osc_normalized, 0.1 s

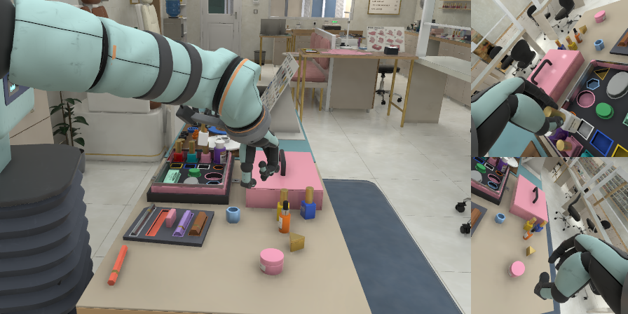R 500 -298 192, 0 0 -100, 76 65 0, 11, tips 14 23 90, 15 56 92, 5 37 62. L 484 221 147, -8 -7 -99, -83 56 3, 11, tips 13 -26 104, 17 -50 105, 3 -50 105. Base. Camera 331 -881 466, 20 91 -35, 98 -21 2

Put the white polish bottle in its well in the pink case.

[0.000, 0.000, 0.000, 0.000, 0.000, 0.000, 0.74, 0.000, 0.000, 0.000, 0.000, 0.000, 0.000, 0.000, 0.000, 0.000, -0.003, 0.003, -0.036, 0.000, 0.000, 0.000, 1.00, 0.000, 0.000, 0.000, 0.000, 0.000, 0.000, 0.000, 0.000, 0.000, 0.000, 0.000, 0.000]
